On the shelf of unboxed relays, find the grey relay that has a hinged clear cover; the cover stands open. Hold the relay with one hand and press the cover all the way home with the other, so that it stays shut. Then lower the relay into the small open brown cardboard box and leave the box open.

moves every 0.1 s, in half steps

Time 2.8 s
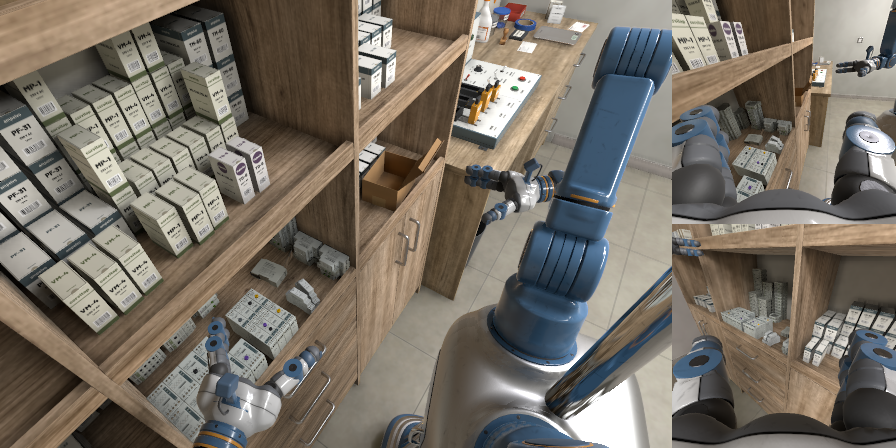C548 R574659409400507498498502600115t500428616i515570617m485570617e614580401 L467635310525507596597504474115t500572616i515429617m485429617e506577243

hold
R500502500 L500502500
R500510500e500510500 L500510500e500510500
R500522500e500522498 L500522500e500522500
R502530500e500532498 L500532500e502532500
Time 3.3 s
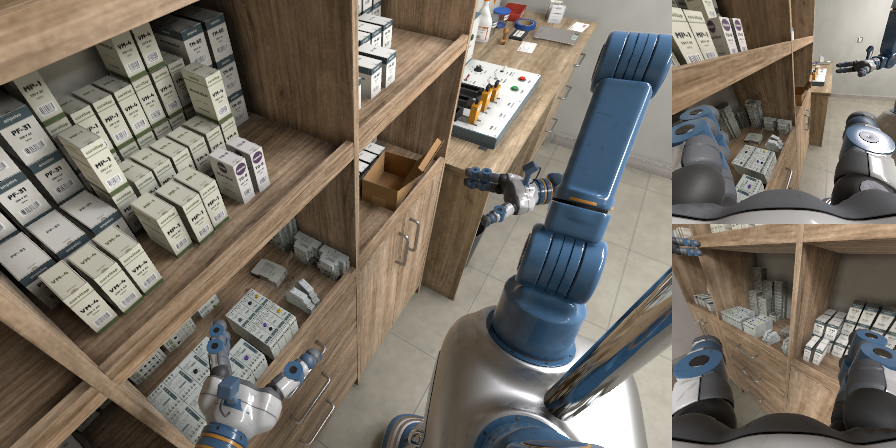C548 R574662409400507498498502600115t500428616i515570617m485570617e614583401 L467638310525507596597504474115t500572616i515429617m485429617e506580243

R502538500e500538500 L500538500e500538500
R500548500e503546506 L502546500e496544501
R500550500e503548507 L502550500e496544501
R500544500e500542502 L500544500e498542500
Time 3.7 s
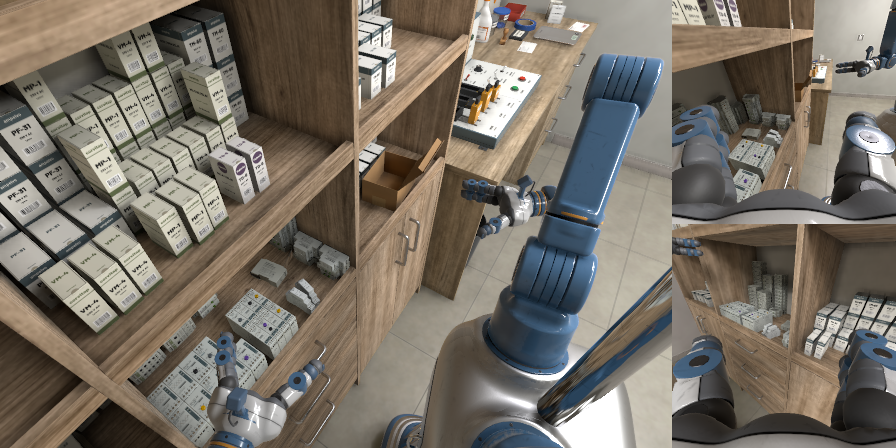C548 R575672409400507498498502600115t500428616i515570617m485570617e615592402 L467648310525507596597504474115t500572616i515429617m485429617e505589243

R500538500e500540498 L500538500e500540500
R500538500e500540498 L500538500e502540500
R502540500e500542500 L500540500e500542500
R500542500e500542500 L500542500e500542500
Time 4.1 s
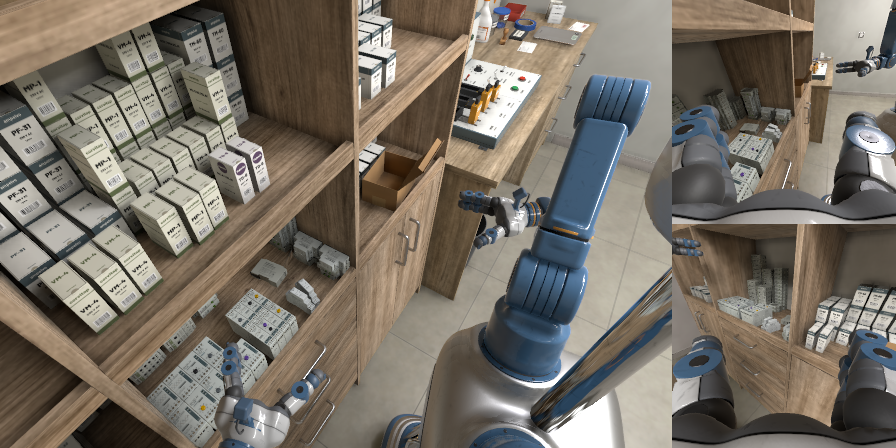C548 R575681409400507498498502600115t500428616i515570617m485570617e615602402 L467657310525507596597504474115t500572616i515429617m485429617e505598243

R500542500e500542500 L500542500e500542500
R500542498e500542502 L500542500e500542500
R500540498e500540500 L502538500e502540500
R500538500e500540498 L502538500e502540500
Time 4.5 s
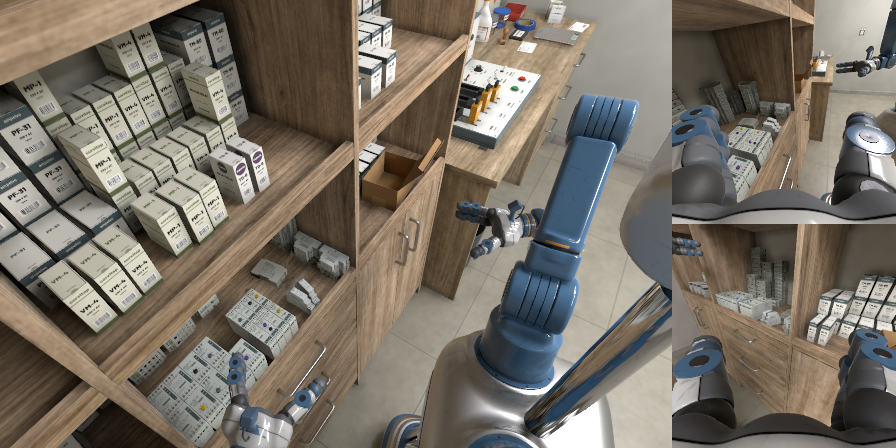C548 R574690409400507498498502600115t500428616i515570617m485570617e615611402 L467666310525507596597504474115t500572616i515429617m485429617e505607243

R502540502e500540498 L500540500e500540500
R502540500e500540500 L500540500e500540500
R500540500e500540502 L500540500e500540500
R500538500e500538500 L500538500e500538500
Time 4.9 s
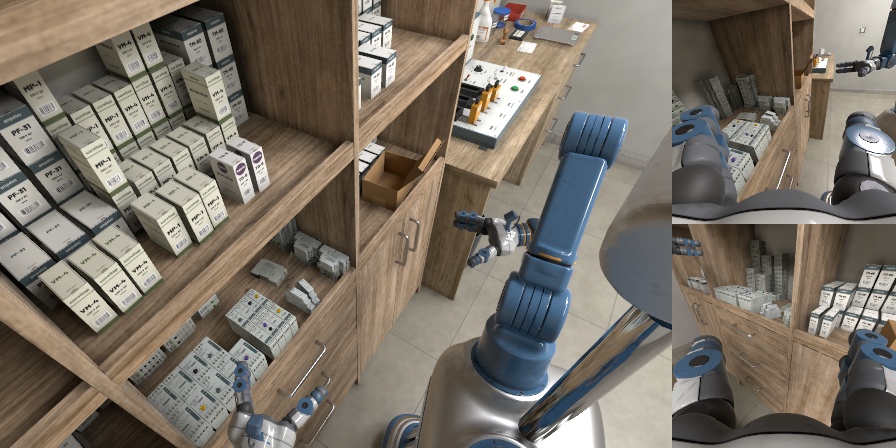C548 R575699409400507498498502600115t500428616i515570617m485570617e615620402 L467675310525507596597504474115t500572616i515429617m485429617e505616243

R500538500e500538498 L500538500e500538500
R500540500e500540500 L500538500e500540500
R500538500e498538498 L500538500e502540500
R500534500e497534494 L502534500e504538499
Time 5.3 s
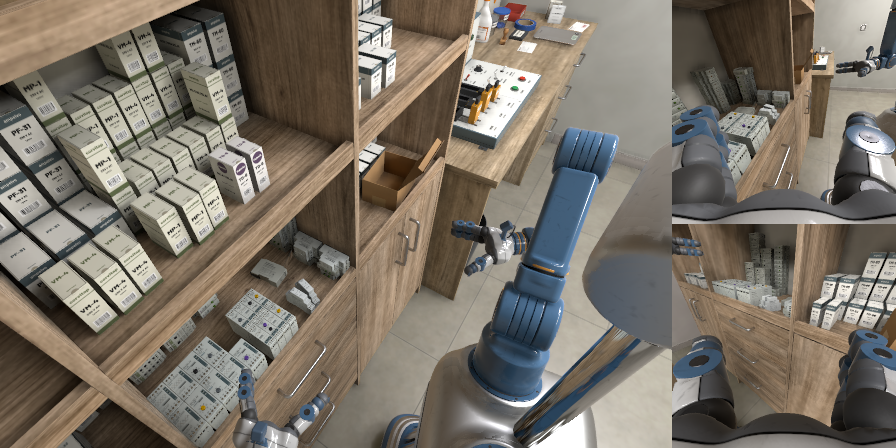C548 R574708409400507498498502600115t500428616i515570617m485570617e615629402 L467684311525507596597504474115t500572616i515429617m485429617e505625243

R500526500e494528491 L502526500e508532500
R502516500e495518495 L500516500e504520501
hold
hold
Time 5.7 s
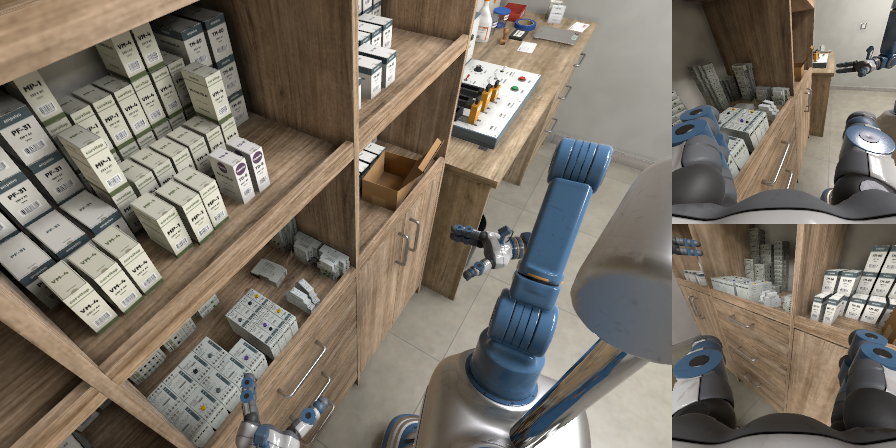C548 R575712409400507498498502600115t500428616i515570617m485570617e614633401 L467687311525507596597504474115t500572616i515429617m485429617e506630244

hold
hold
hold
R494500501497500496500t500502500i500497500m500497500
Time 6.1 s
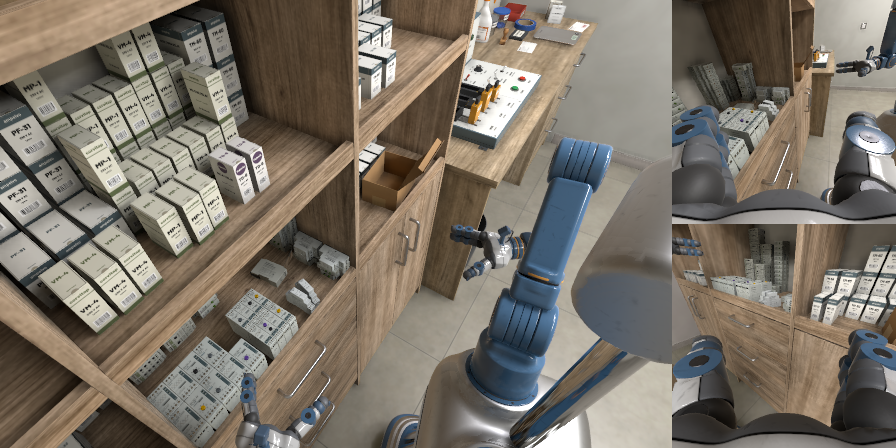C548 R574712409400507498498502600115t500428616i515570617m485570617e614633401 L467688310525507596597504474115t500572616i515429617m485429617e506630244

R487502505496500491500t500505500i500495500m500495500
R478504510493498483500
R468506514488498478500t500504500i500496500m500496500
R456508517484500472500i500499500m500499500
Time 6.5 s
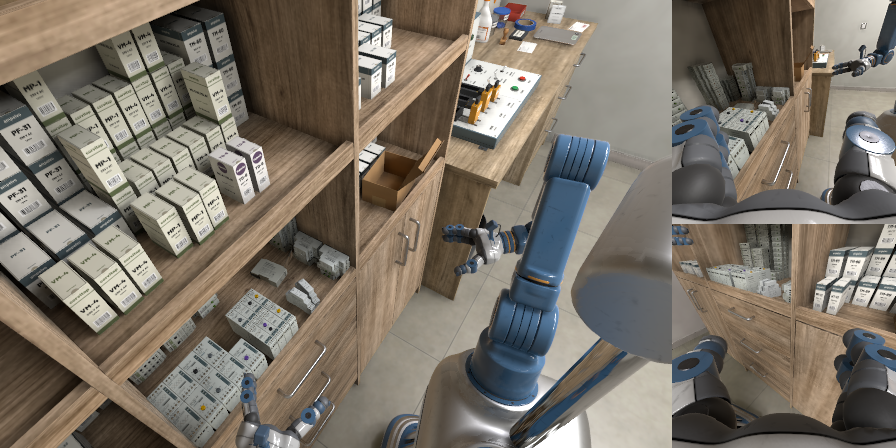C548 R568713412402521496498510599108t500434616i515564618m485564618e609628398 L467688311525507596597504474115t500572616i515429617m485429617e506630244

R450510516484500469500t500507502i500495501m500495501
R448508514483500467500t500501500i500499500m500499500
R445508511483500467500t500505501i500496501m500496501
R442508507483502467500t500499500i500501500m500501500
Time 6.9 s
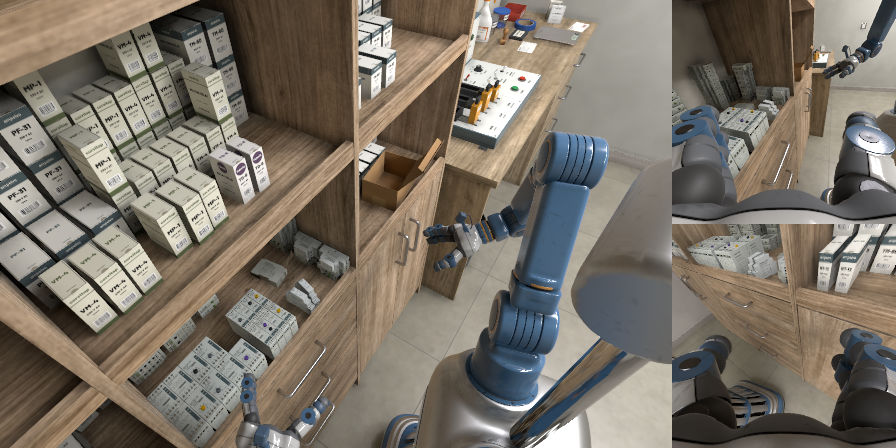C548 R556715415410543491502524597102t500438617i515562618m485562618e601621390 L467688310525507596597504474115t500572616i515429617m485429617e506630244

R437508502483504467500t500503500i500498500m500498500
R430506495483508467500t500497499i500502499m500502499
R424506488482510469500
R418504477482512471500i500502499m500502499
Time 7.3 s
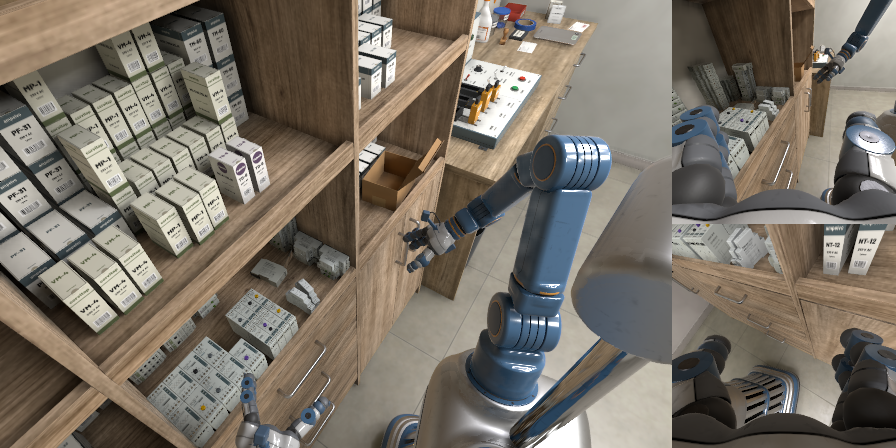C548 R540717413423562488514535593104t500436617i515563618m485563618e596616383 L467688310525507596597504474115t500572616i515429617m485429617e506630244

R412500466484516472500
R408496457487522476500
R408492449490528480500
R412486444493532483500
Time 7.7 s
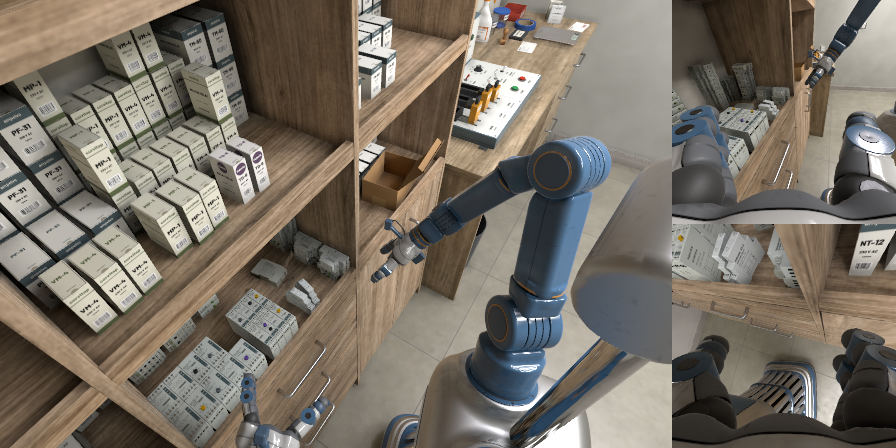C548 R519715403433574494537539584106t500435616i515563617m485563617e593614378 L466688311525507596597504474115t500572616i515429617m485429617e506630244

R414482444495534487500
R421480448498536490500
R426478455500536492500
R433478462502536491500
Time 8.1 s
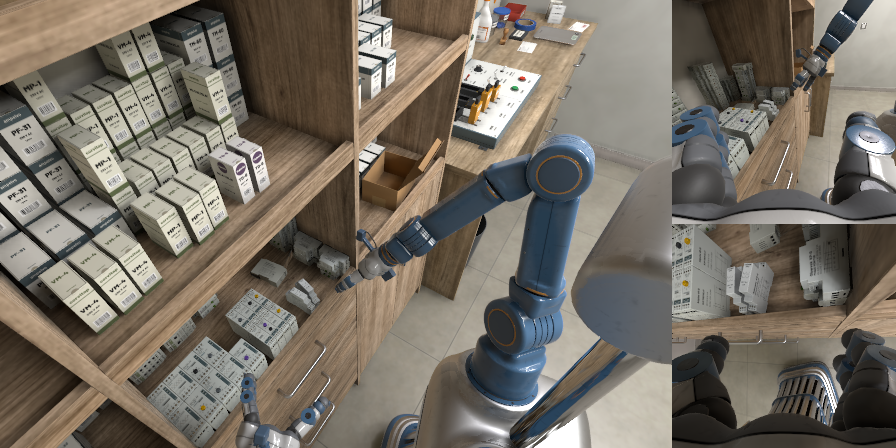C548 R502711392440579511561536571106t500435616i515564617m485563617e590614378 L467688310525507596597504474115t500572616i515429617m485429617e506630244

R439478467503536493500
R440478475503536493500
R442478483505536493500
R445482488505536493500e432536550
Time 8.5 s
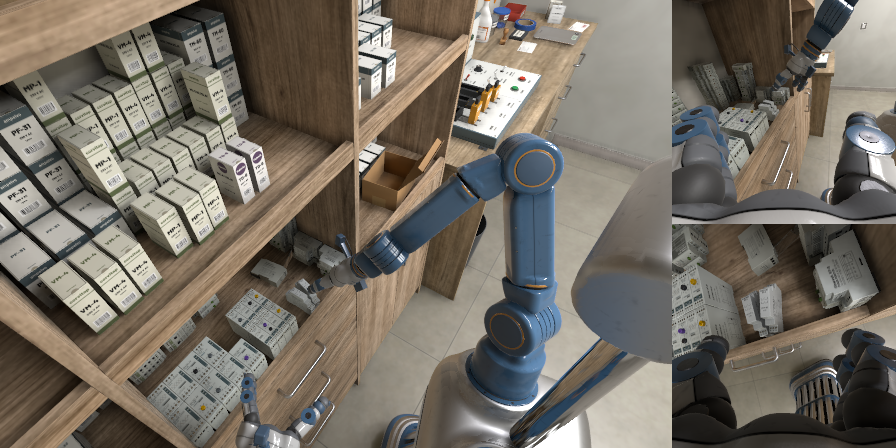C548 R488707387450582528580531552106t500435616i515564617m485564617e579618387 L467688311525507596597504474115t500572616i515429617m485429617e506630244

R446482494505536493500
R447484500503536493500
R448486504503536493500
R449490510502538491500
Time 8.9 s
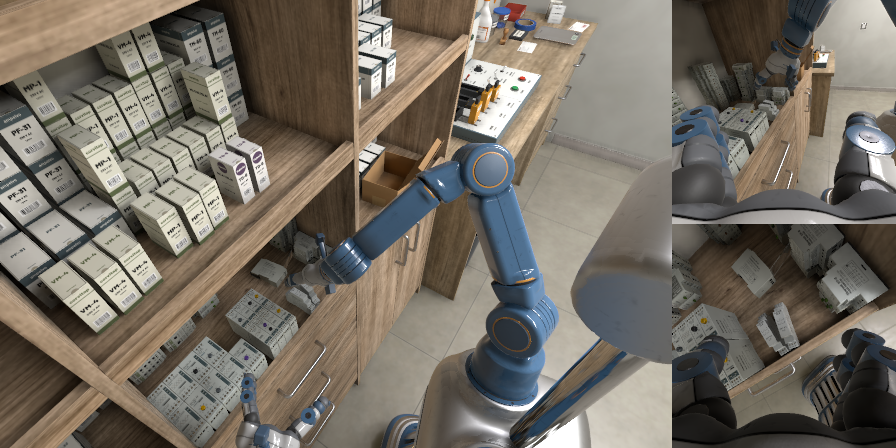C548 R476703387465584541593525528106t500435616i515564617m485564617e563626394 L467688310525507596597504474115t500572616i515429617m485429617e506630243

R448492516500538492500
R447494521498536492500
R448496524497534493500
R447500531493534493500
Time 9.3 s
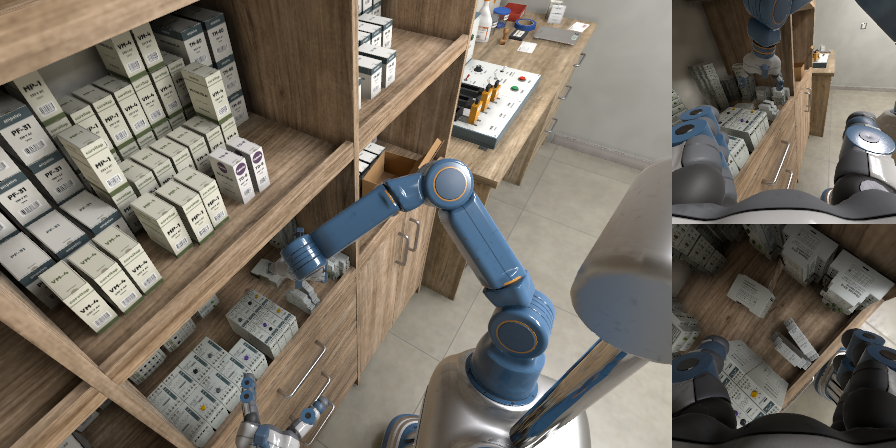C548 R465703392483587546598519501106t500435616i515564617m485564617e546635393 L466688310525507596597504474115t500572616i515429617m485429617e506630244

R446504535491536496500
R444508537489534496500
R443512542485532497500
R444516546481530498500
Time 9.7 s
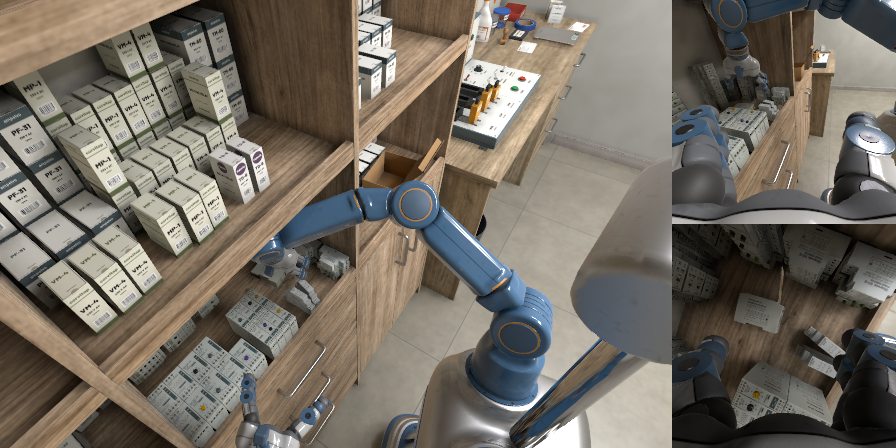C548 R452705401498592539596513474106t500435616i515564617m485564617e531647391 L466688310525507596597504474115t500572616i515429617m485429617e506630244

R446520547480528500500
R453520540480524502500
R460518536480518502500
R469512528484512503500
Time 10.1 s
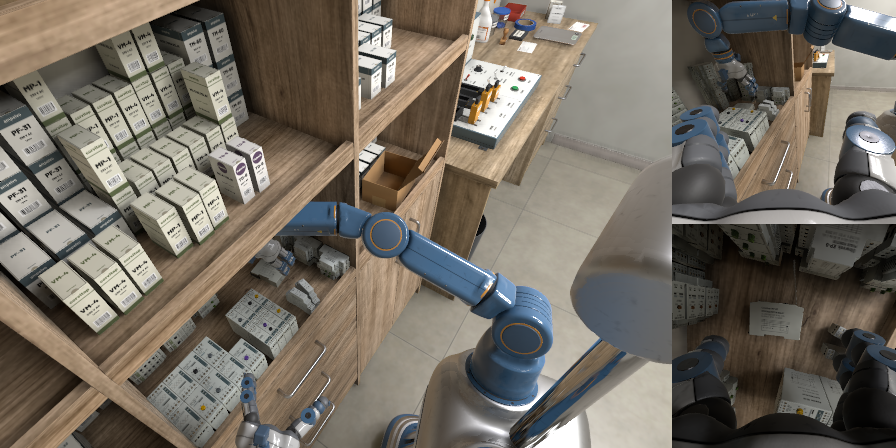C548 R442710409503597523590507457106t500435616i515564617m485564617e518663385 L466688311525507596597504474115t500572616i515429617m485429617e506630244

R480510520491510504500
R492504512494506503500e463546448
R499500504e480524471
hold
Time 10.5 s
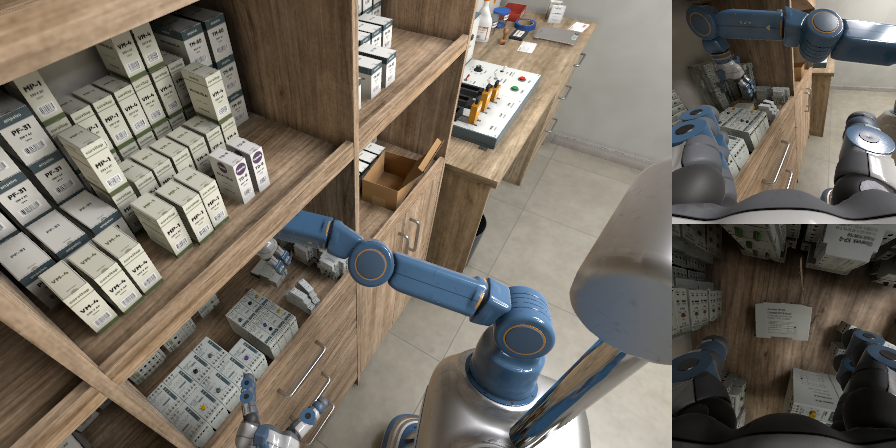C548 R440711411503598520588507454106t500435616i515564617m485564617e511673376 L466688310525507596597504474115t500572616i515429617m485429617e506630244

hold
hold
hold
R499508504t500502500i500498500m500498500
R497520507i500497501m500497501e512496520
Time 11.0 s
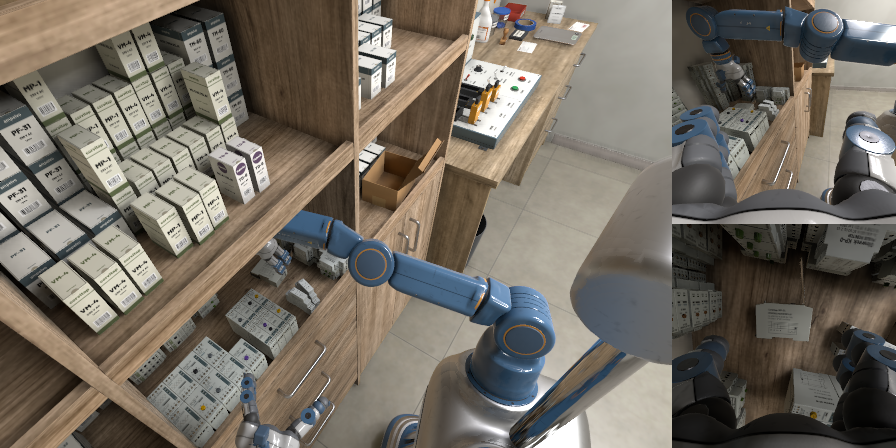C548 R440711411502598520588507454105t500435616i515563617m485563617e510674376 L466688310525507596597504474115t500572616i515429617m485429617e506630244

R498538511500500502500t500501500i500498500m500498500e516488538
R496548511499500504500t500502500i500498500m500498500
R498554509t500505501i500495501m500495501
R497550505t500500499i500501500m500501500
